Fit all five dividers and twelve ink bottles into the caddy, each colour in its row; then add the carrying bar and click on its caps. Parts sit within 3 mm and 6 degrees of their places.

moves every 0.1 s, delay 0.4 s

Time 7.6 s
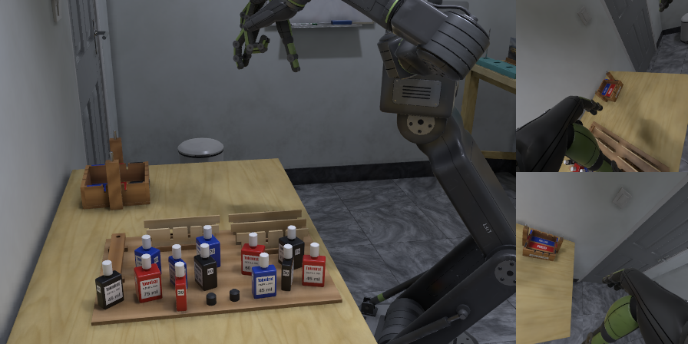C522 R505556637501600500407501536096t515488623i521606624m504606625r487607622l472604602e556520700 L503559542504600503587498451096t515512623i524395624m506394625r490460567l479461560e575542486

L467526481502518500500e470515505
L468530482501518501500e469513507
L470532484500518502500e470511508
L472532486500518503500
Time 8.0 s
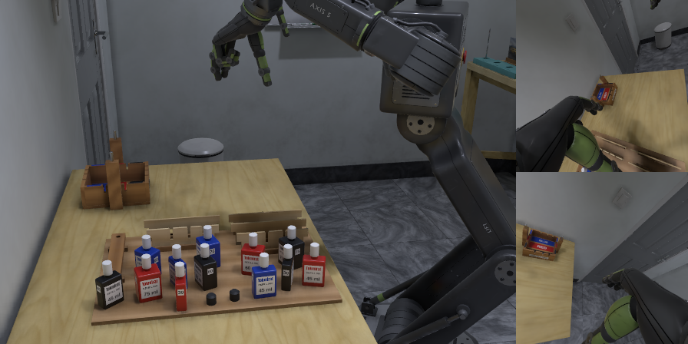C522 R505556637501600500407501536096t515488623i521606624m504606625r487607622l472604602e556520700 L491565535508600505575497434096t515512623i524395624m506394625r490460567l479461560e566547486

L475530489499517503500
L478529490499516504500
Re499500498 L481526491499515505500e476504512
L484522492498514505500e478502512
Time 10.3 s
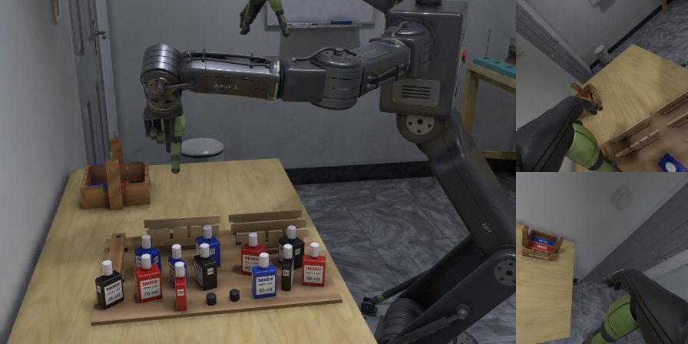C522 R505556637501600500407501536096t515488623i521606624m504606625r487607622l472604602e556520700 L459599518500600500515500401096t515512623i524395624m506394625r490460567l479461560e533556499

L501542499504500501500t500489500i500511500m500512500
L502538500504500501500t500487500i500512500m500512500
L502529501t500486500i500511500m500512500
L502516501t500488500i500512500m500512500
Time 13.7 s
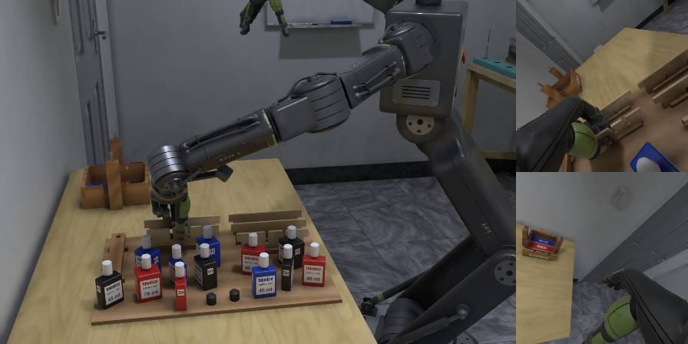C522 R505556638501600500407501536096t515488623i521606624m504606625r487607622l472604602e556520700 L460640519501600507515507401005t515464624i524444625m506444626r490460566l478461560e528568504

L499460504500494500500t501487495i498504497m500503497r500500497
L497455509500487500500t501489496l501499497
L494462515500484501500t501489496i498507498m499507497r500500497
L491475519500484501500i499507498r500500497l501500497
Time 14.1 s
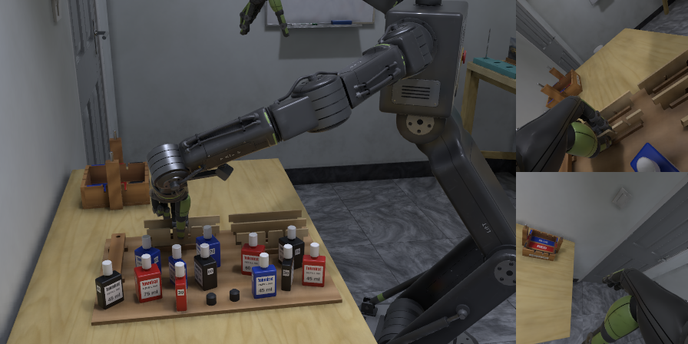C522 R505556638501600500407501536096t515488623i521606624m504606625r487607622l472604602e556520700 L460638519501600507515507401001t515464625i524447626m506447626r490460566l478461560e529567503

L488484524500483501500l500500498
L485488529500482501500r500500497l500500498
L483489533500482500500l500500498
L481489537500482500500
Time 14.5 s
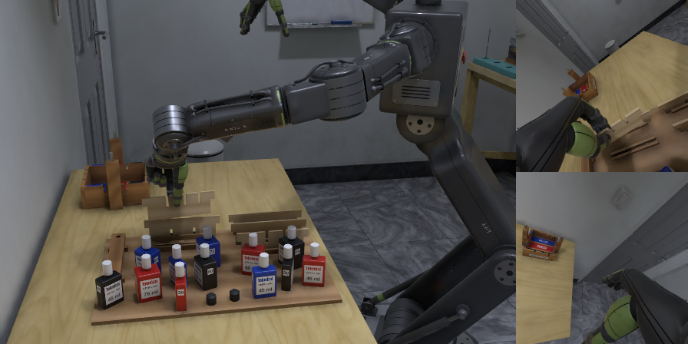C522 R505556637501600500407501536096t515488623i521606624m504606625r487607622l472604602e556520700 L458620523499600506533506406000t515461624i523446626m506446625r490460562l479460556e537560497

L481489538500481501500m500505497r500499498l500499498
L480489538500481501500e485497510
L480489537500481501500e482496513
L480488538500481501500r499499498l500499499e478497517
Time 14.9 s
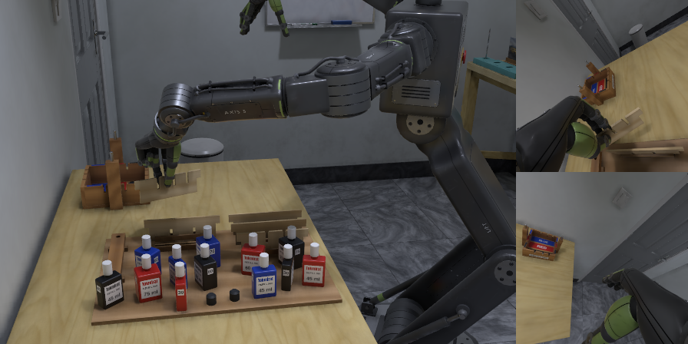C522 R505556637501600500407501536096t515488623i521606624m504606625r487607622l472604602e556520700 L451616534497600505554506416000t515461624i524447626m506447625r490460559l479460554e536559497

L481489538500482500500e477498520
L480489538499482500500e476495523
L480489538499481501500r500498499
L480488538499481501500
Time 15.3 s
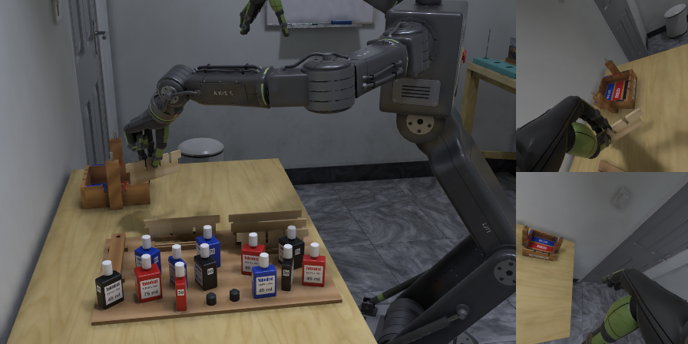C522 R505556638501600500407501536096t515488623i521606624m504606625r487607622l472604602e556520700 L440612552494600503578506437000t515461624i524447626m506447625r490459557l479459552e528558504

L481489537499481500500
L481490537499481500500
L484492531499481500500
L488496524499481500500
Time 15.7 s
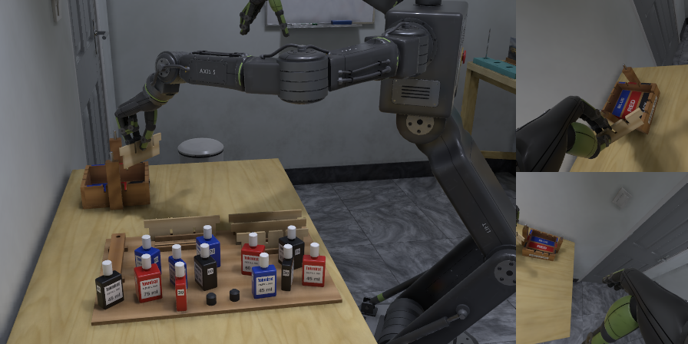C522 R505556638501600500407501536096t515488623i521606624m504606625r487607622l472604602e556520700 L431608569493600500592506461000t515461624i524447626m506447625r490457556l478458551e516556516

L489504522500482501500
L488514524500482501500
L491524518499484500500
L496530511499487500500e492511529
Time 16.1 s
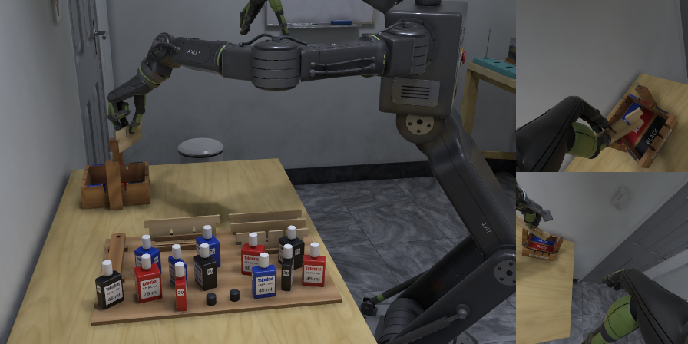C522 R505556638501600500407501536096t515488623i521606624m504606625r487607622l472604602e556520700 L423604582494600497599505485000t515461624i524447626m506447625r490457556l478458551e508554528

L500530503499492500500e496511517
L501525501
L502515499500499500500
L502504500
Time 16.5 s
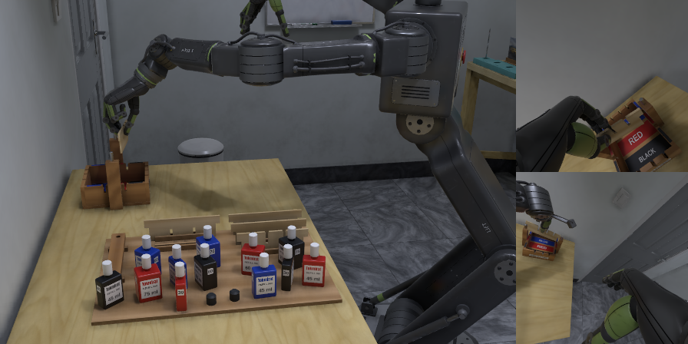C522 R505556638501600500407501536096t515488623i521606624m504606625r487607622l472604602e556520700 L417612591495600495599505514000t515461624i524447626m506447625r490457556l478458551e502558546

hold
hold
L502499501
L502501501500501501500
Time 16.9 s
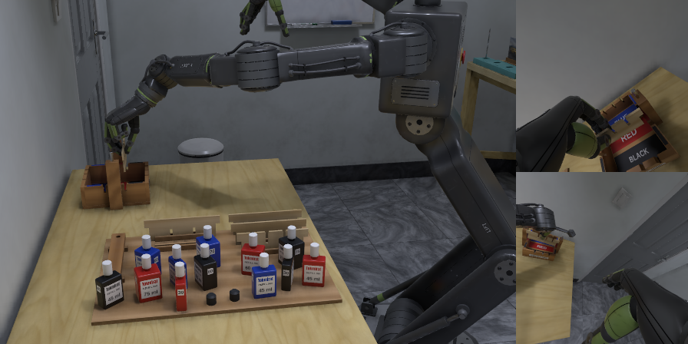C522 R505556637501600500407501536096t515488623i521606624m504606625r487607622l472604602e556520700 L417622591496600494598505519000t515461624i524447626m506447625r490457556l478458551e501561548

L501503501501501502500
L501504501
L502505501501500501500
L502504501501501501500
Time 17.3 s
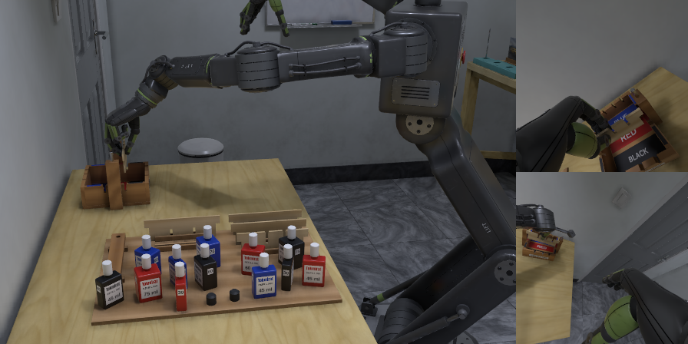C522 R505556638501600500407501536096t515488623i521606624m504606625r487607622l472604602e556520700 L417622592496600494598505519000t515461624i524447626m506447625r490457556l478458551e501561548

L502504501501501502500
L501504500
L501504500
L501502501
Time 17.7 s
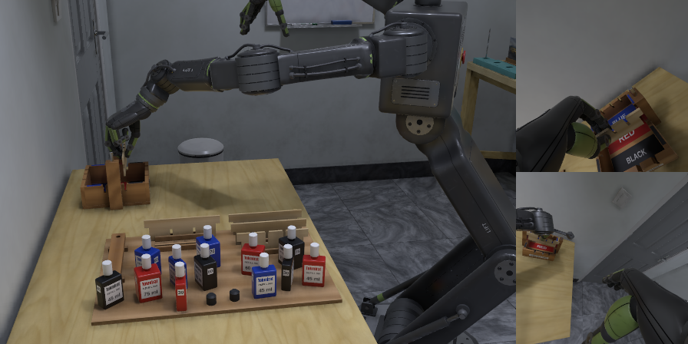C522 R505556637501600500407501536096t515488623i521606624m504606625r487607622l472604602e556520700 L417624592494600495598507518000t515461624i524447626m506447625r490457556l478458551e502562548

L501501502
L502502502
L502503502
L502504501
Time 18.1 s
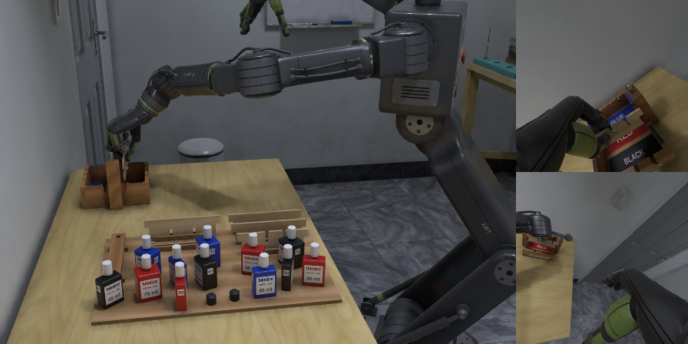C522 R505556637501600500407501536096t515488623i521606624m504606625r487607622l472604602e556520700 L417627592492600496598508517000t515461624i524447626m506447625r490457556l478458551e502564547

L501504499
L501504499
L502503500
L502503501
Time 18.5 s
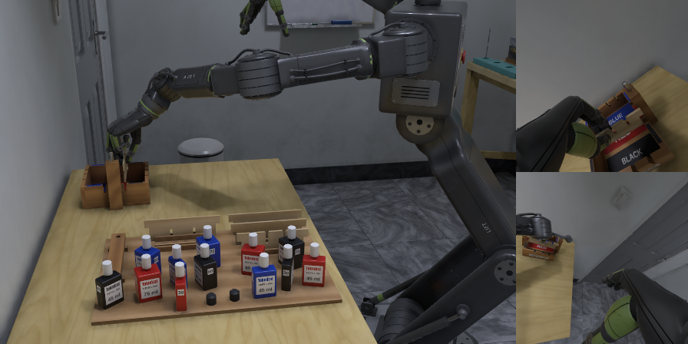C522 R505556638501600500407501536096t515488623i521606624m504606625r487607622l472604602e556520700 L417628592492600496598508517000t515461624i524447626m506447625r490457556l478458551e502565548

L502503501i498507497m500505498
L501502502
L501501501501500500500
L502502500503500501500
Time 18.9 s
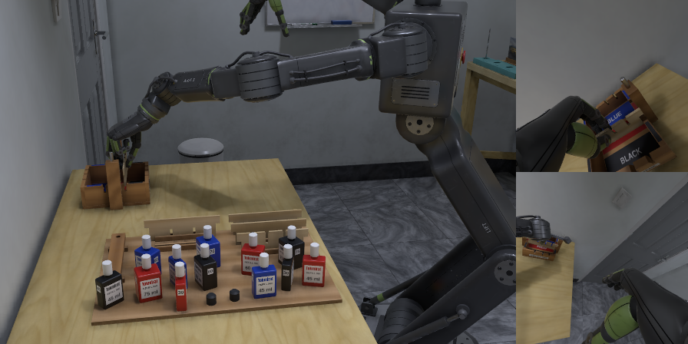C522 R505556638501600500407501536096t515488623i521606624m504606625r487607622l472604602e556520700 L417631592492600496598508517000t515461624i524447626m506447625r490457556l478458551e502566548

L502504499503500501500
L501504499503500500500
hold
hold
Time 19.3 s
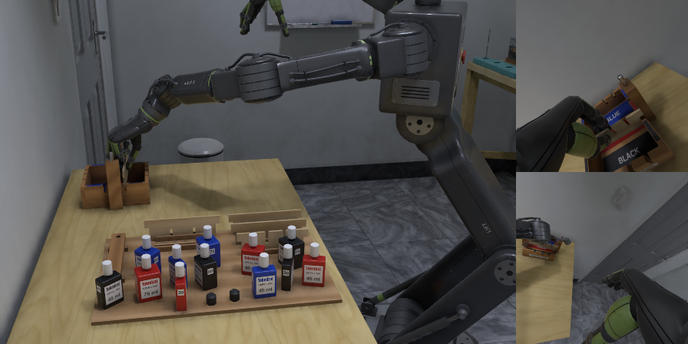C522 R505556637501600500407501536096t515488623i521606624m504606625r487607622l472604602e556520700 L417633592492600497598508517000t515461624i524447625m506447625r490457556l478458551e502567547

hold
hold
L502499500
L503499500500499501500
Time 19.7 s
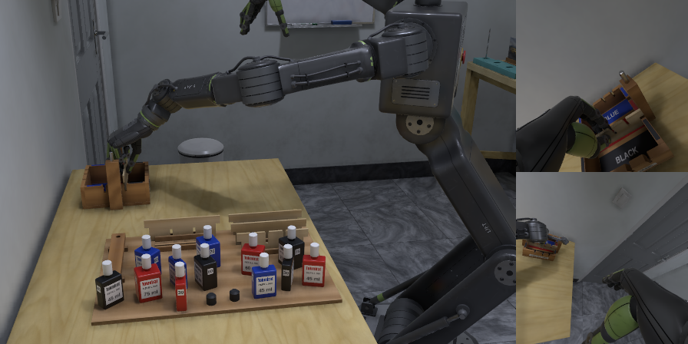C522 R505556637501600500407501536096t515488623i521606624m504606625r487607622l472604602e556520700 L417634592492600501598508518000t515461624i524447625m506447625r490457556l478458551e503568547

L503500500500498500500
L502502500
L501504500
L501505500
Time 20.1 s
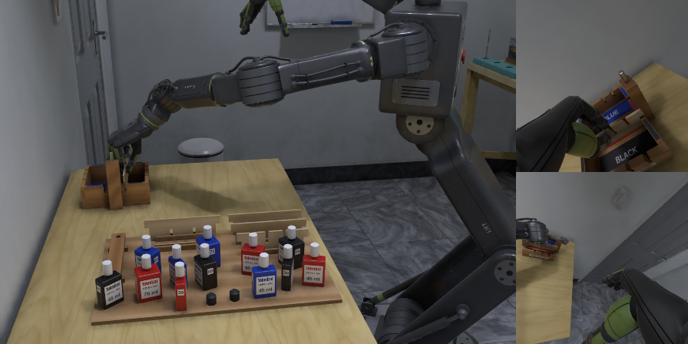C522 R505556638501600500407501536096t515488623i521606624m504606625r487607622l472604602e556520700 L417634592492600501598508518000t515461624i524447625m506447625r490457556l478458551e503568547

L501504501
L502503501
L502503501t502488497
L502504500
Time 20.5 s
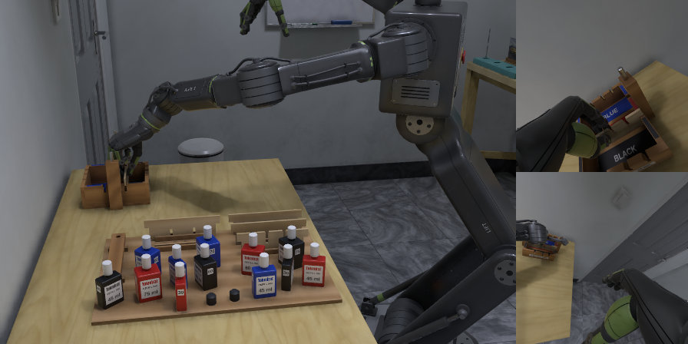C522 R505556638501600500407501536096t515488623i521606624m504606625r487607622l472604602e556520700 L417636592492600501598508519000t515461624i524447625m506447625r490457556l478458551e503569547

L501505501e499501506
L501504501
hold
L502501500
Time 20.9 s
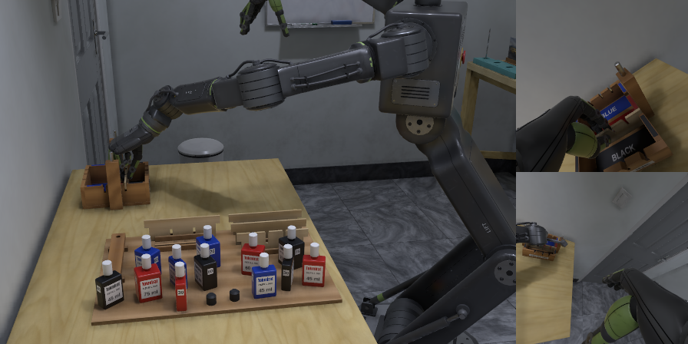C522 R505556637501600500407501536096t515488623i521606624m504606625r487607622l472604602e556520700 L418639592492600501598508519000t515461625i524447625m506447625r490457556l478458551e503570548

L501498500
hold
hold
hold
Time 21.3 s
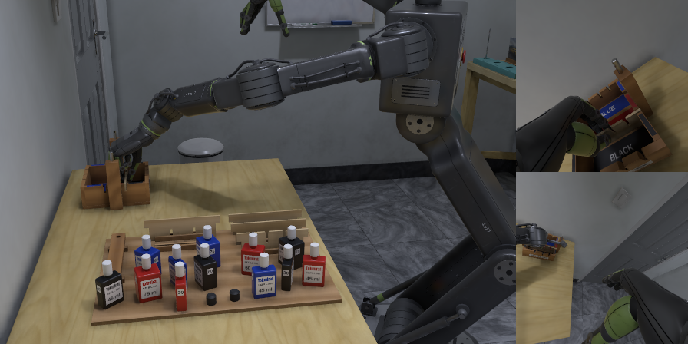C522 R505556638501600500407501536096t515488623i521606624m504606625r487607622l472604602e556520700 L417640592492600501598508519000t515461625i524447625m506446625r490457556l478458551e503570549

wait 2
L502499501t501493498i499504499m500503499
Lt500499500i500501500m500501500
Lt500502500i500498500m500498500
Lt500504500i500496500m500496500
Lt500506499i500492499m500492499r500501501l500501501
Li500493500r500501502l500501504
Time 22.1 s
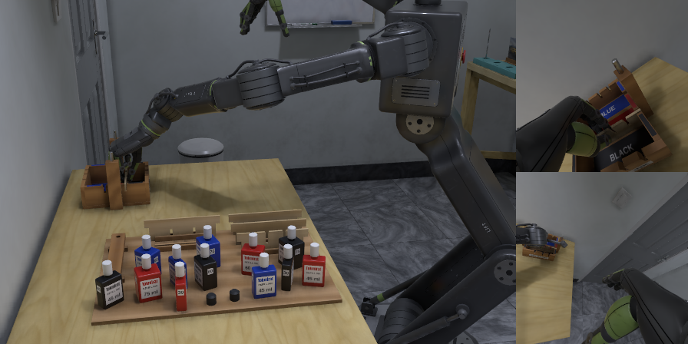C522 R505556637501600500407501536096t515488623i521606624m504606625r487607622l472604602e556520700 L417640592492600501598508519000t515461625i524447626m506446626r490457556l478458551e503570549

Lt500503500i500496500m500496500r500502506l500501503
Lr500501504l501501505
L502493500r500502506l501501504
L502480500t500499500r500501505l501501504
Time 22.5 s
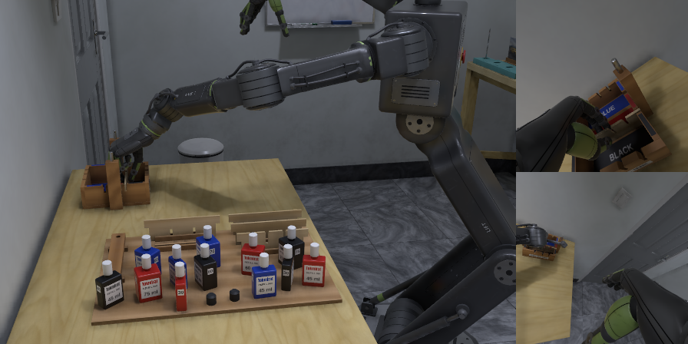C522 R505556638501600500407501536096t515488623i521606624m504606625r487607622l472604602e556520700 L417640592492600501598508519010t515466625i524442625m506441625r490457556l478459552e503570549

L501465500
L502453500
L503448500r500500501l500500501
L502447501e500475495
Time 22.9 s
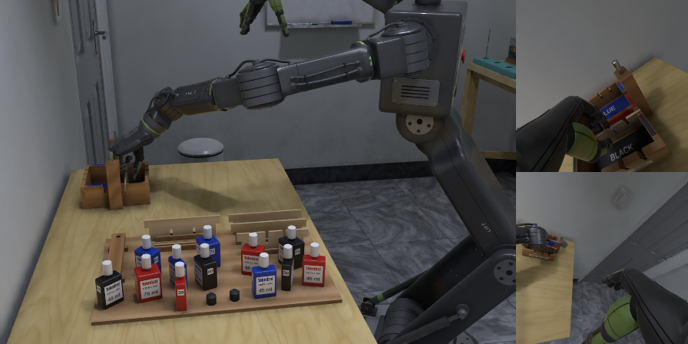C522 R505556638501600500407501536096t515488623i521606624m504606625r487607622l472604602e556520700 L418638592492600501598508519015t515468625i524439625m507438625r490459563l479461557e503570548

L502451501
L502461501
L502475500
L501488500
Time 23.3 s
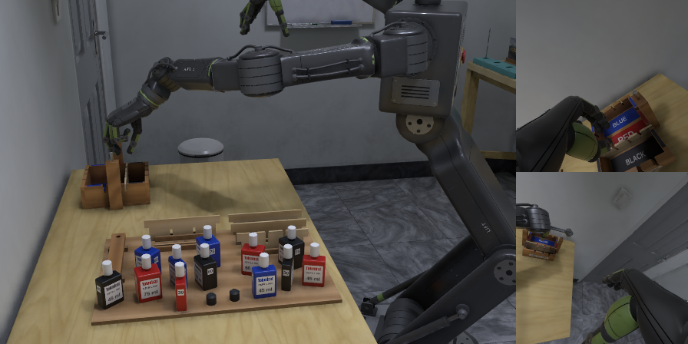C522 R505556637501600500407501536096t515488623i521606624m504606625r487607622l472604602e556520700 L418618592492600501598508519014t515468625i524439625m507438625r490460565l479461559e503562544

L501496500
hold
hold
hold
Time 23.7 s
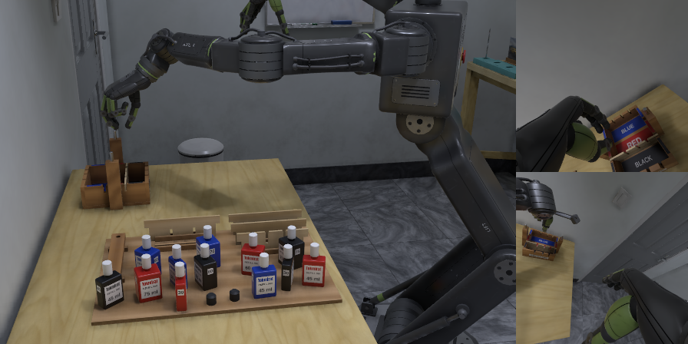C522 R505556638501600500407501536096t515488623i521606624m504606625r487607622l472604602e556520700 L418604592492600501598508519014t515468625i524439625m507438625r490460566l479461560e503554543

hold
hold
L502498500
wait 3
B502497500
B508490500
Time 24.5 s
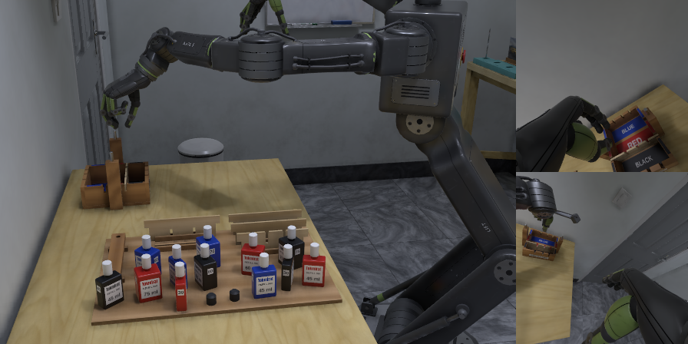C522 R505556638501600500407501536096t515488623i521606624m504606625r487607622l472604602e556520700 L418604592492600501598508519014t515468625i524439625m507438625r490460566l479461560e503554543

L501499502 B514481500
B520473500
B526465499
B531459499
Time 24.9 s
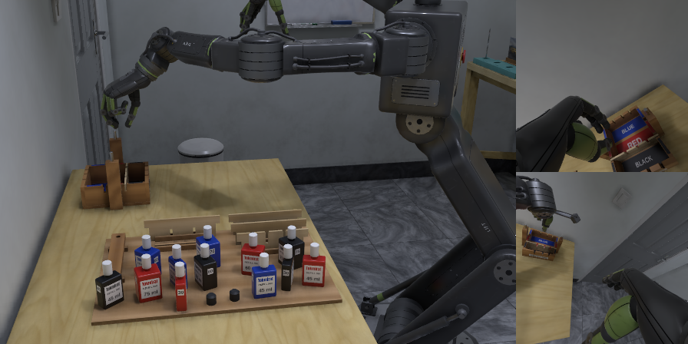C522 R505556638501600500407500536096t515488623i521606624m504606625r487607622l472604602e556520700 L418604592492600501598508519014t515468625i524439625m507438625r490460566l479461560e502554543

B534454499
B536450499
B538448499
B540447500
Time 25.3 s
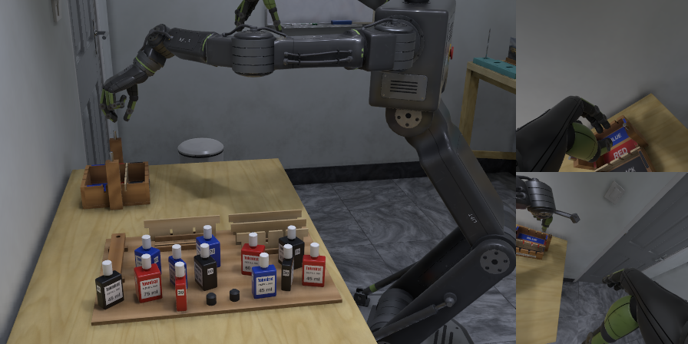C522 R501556655501600500407501536096t515488623i521606624m504606625r487607622l472604602e553520715 L413604609492600501598508519014t515468625i524439625m507438625r490460566l479461560e498554557

B540447500
B539448499
B537451499
B533455499
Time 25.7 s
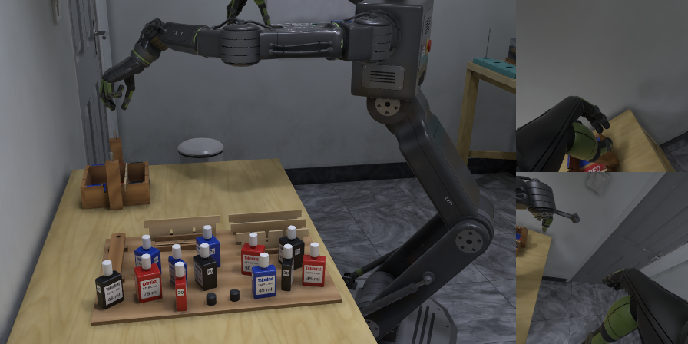C522 R494556681501600500407501536096t515488623i521606624m504606625r487607622l472604602e546520740 L406604635492600501598508519014t515468625i524439625m507438625r490460566l479461560e492554583

B529460499
B524468500
B518476500
B513483500
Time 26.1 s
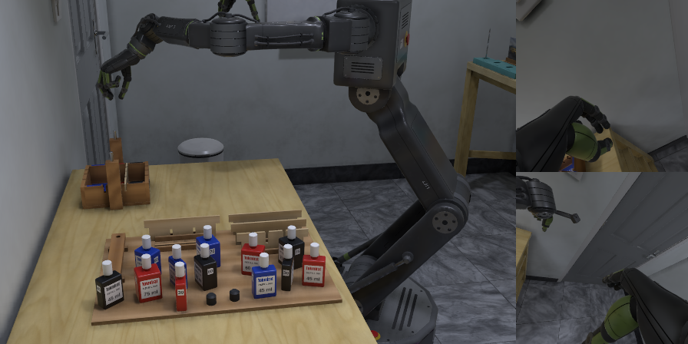C522 R486556709501600500407501537096t515488623i521606624m504606625r487607622l472604602e538520767 L398604663492600501598508519014t515468625i524439625m507438625r490460566l479461560e484554610

B506491500
hold
hold
hold
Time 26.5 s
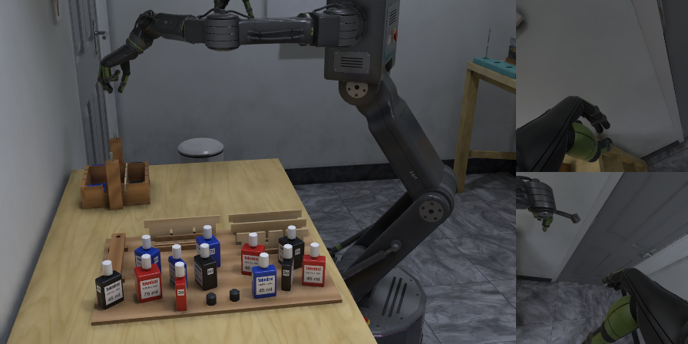C522 R482556725501600500407501537096t515488623i521606624m504606625r487607622l472604602e534520785 L394604679492600501598508519014t515468625i524439625m507438625r490460566l479461560e479554628

hold
hold
hold
hold
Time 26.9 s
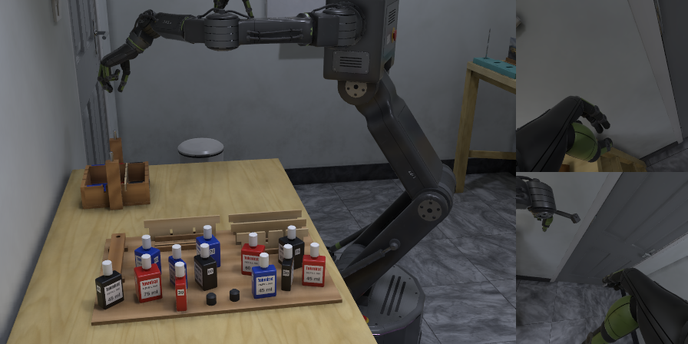C522 R482556725501600500407500537096t515488623i521606624m504606625r487607622l472604602e533520787 L394604680492600501598508519014t515468625i524439625m507438625r490460566l479461560e479554630

hold
R502499500 L503498498t500501500i500499500
L509499488500497500500m500499500
L517501476500493500500
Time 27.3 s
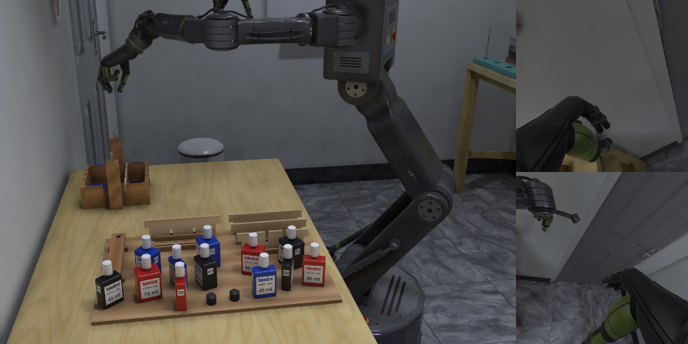C522 R482556726501600500407501537096t515488623i521606624m504606625r487607622l472604602e533520788 L394604681492600501598508519014t515468625i524439625m507438625r490460566l479461560e479554631

L524502465500491500500
L529502458499489500500
L530502456500488499500
L530503456500488499500e520500465
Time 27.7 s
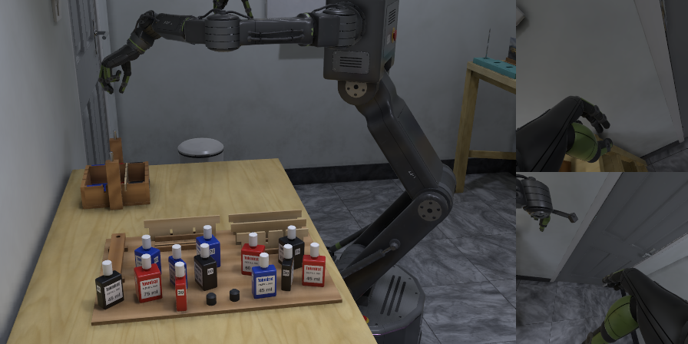C522 R482556726501600500407501537096t515488623i521606624m504606625r487607622l472604602e533520788 L397605675492600501597508524015t515468625i524438625m507438625r490460566l479461560e480555625

L530504455499488499500e522499466
L530503455499488499500e523500468
L531503455500488499500e525502468
L531503455500488499500e527502470
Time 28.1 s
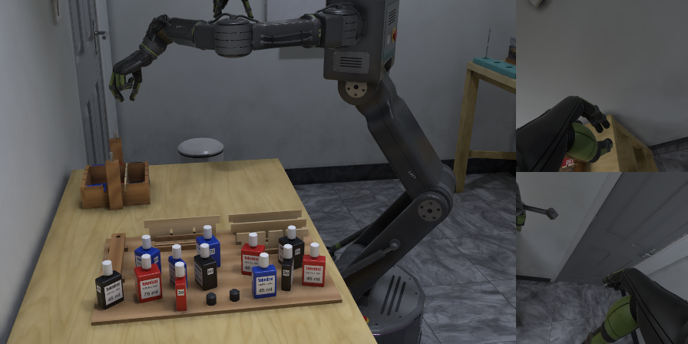C522 R482556726501600500407501537096t515488623i521606624m504606625r487607622l472604602e533520788 L408606658492600499592508538016t515468625i524438625m507437626r490460566l479461560e486555612

R502498500 L530503455499489499500e528501474
L529503455499489499500
L530503455500488499500
L530503456500488500500
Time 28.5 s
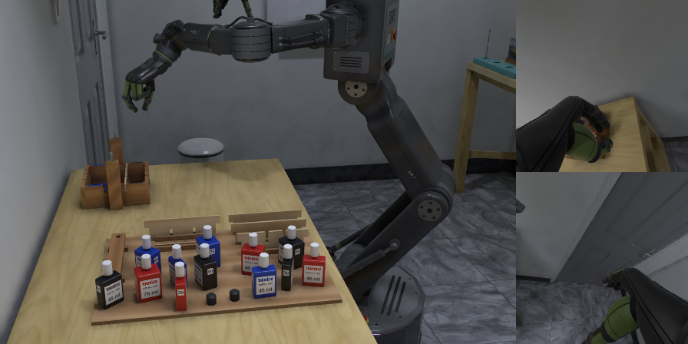C522 R482556726501600500407501537096t515488623i521606624m504606625r487607622l472604602e533520788 L423608636492600497583508556016t515468625i524438625m507437626r490460566l479461560e500555594

L530502456499488500500
L530502456499488499500
L529502456500488499500
L529503455500489499500
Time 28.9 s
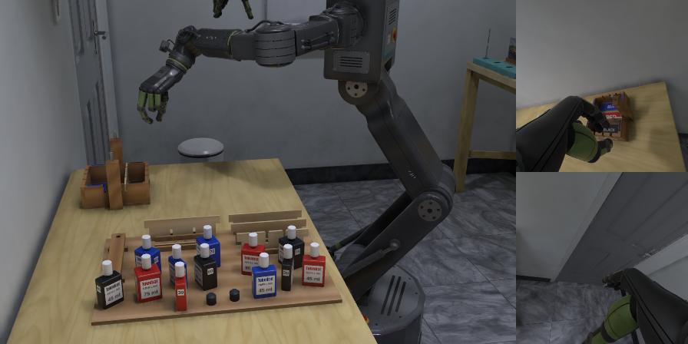C522 R482556726501600500407501537096t515488623i521606624m504606625r487607622l472604602e533520788 L434609618493600496573508568016t515468625i524438625m507437626r490460566l479461560e510556586

L530503455500489500500e535501487
L530502456500488500500e535502489
L529502456500488500500e532501492
L529503455499488499500e531499493
